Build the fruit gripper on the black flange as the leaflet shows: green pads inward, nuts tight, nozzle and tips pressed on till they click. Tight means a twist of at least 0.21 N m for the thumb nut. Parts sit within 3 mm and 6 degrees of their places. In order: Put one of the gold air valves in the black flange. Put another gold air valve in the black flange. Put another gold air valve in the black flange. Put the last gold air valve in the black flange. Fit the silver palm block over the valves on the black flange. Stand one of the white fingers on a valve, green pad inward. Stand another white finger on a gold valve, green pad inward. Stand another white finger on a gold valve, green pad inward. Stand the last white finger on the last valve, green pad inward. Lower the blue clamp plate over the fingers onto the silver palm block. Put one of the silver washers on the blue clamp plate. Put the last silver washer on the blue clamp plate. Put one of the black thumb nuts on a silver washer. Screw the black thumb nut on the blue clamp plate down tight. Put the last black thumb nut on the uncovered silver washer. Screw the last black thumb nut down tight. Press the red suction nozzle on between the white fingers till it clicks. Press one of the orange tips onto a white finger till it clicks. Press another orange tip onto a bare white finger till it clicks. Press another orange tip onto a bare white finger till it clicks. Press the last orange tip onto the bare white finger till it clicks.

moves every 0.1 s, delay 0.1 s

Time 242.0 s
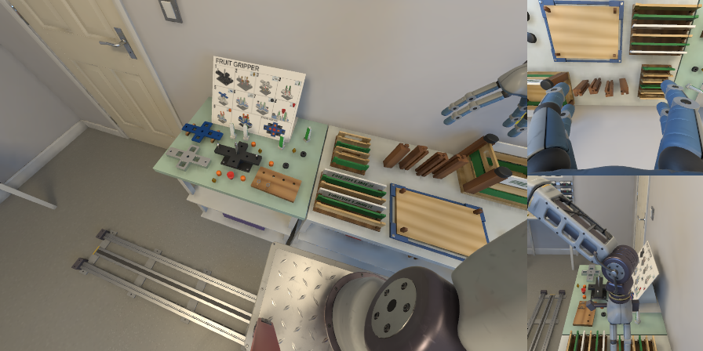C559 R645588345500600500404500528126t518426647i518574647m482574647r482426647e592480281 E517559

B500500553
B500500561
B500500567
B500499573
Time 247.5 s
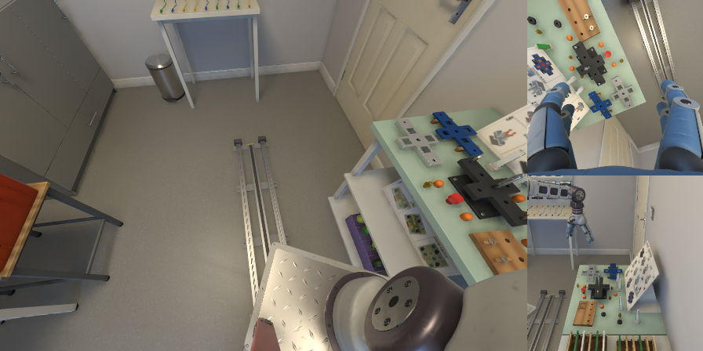C559 R637540320500600500404500528126t518426647i518574647m482574647r482426647e572464252 E517559

Re498519501
Re498516501
R500501500e499513501
Re500511501
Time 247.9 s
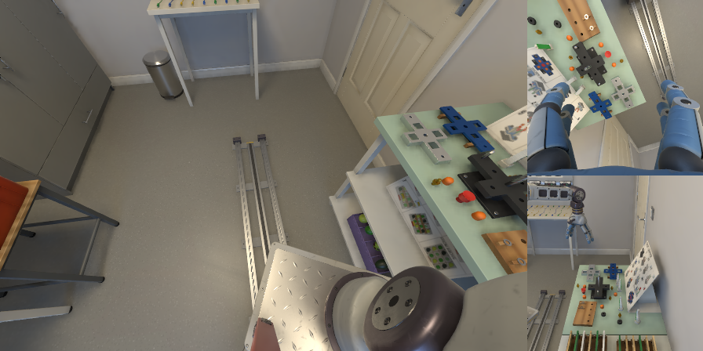C559 R637532318500600500404500528126t518426647i518574647m482574647r482426647e570464250 E517559

Re500510501
hold
Re500506501
hold
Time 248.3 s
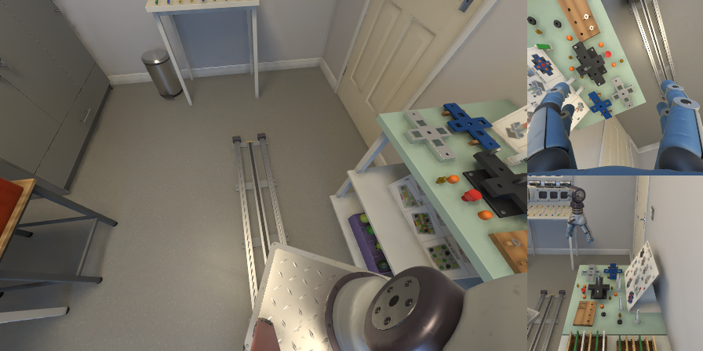C559 R637529317500600500404500528126t518426647i518574647m482574647r482426647e569464250 E517559

hold
hold
hold
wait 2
E488495
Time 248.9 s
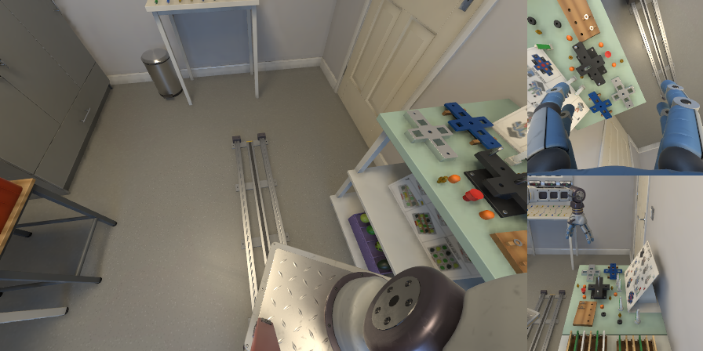C559 R637529317500600500404500528126t518426647i518574647m482574647r482426647e569464250 E517559

E464486
E431473
E398459
E370448
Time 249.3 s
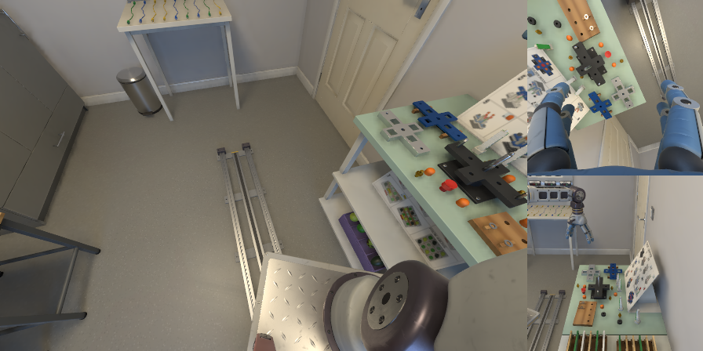C555 R621530336500600500401500512126t518426647i518574647m482574647r482426647e566465259 E508555

E352441
E346438
E351440
E369447
